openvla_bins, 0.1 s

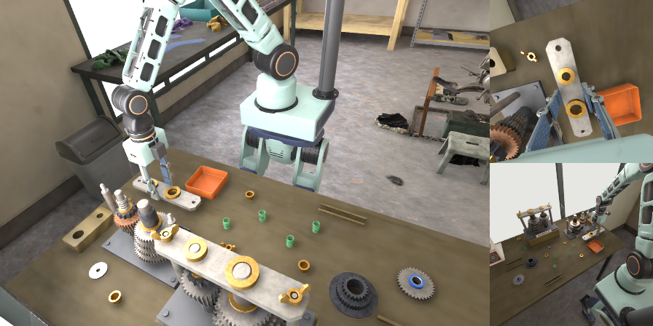R -244 69 869, 7 76 64, 49 -59 65, 48. Base. Camera 649, -7 -76 -64

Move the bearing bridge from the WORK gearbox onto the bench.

128 132 132 128 128 128 70 128 128 128
